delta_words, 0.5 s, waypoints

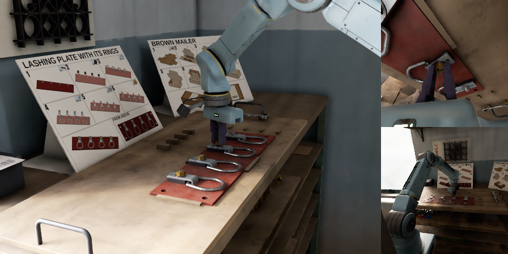R 61 317 1047, 1 100 0, -63 0 78, 16. Base. Camera 1187, 0 26 96, 100 2 0

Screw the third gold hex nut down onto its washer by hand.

R right 8 down 1 away 1 tipaway 1 cw 63 close 16 B500500500
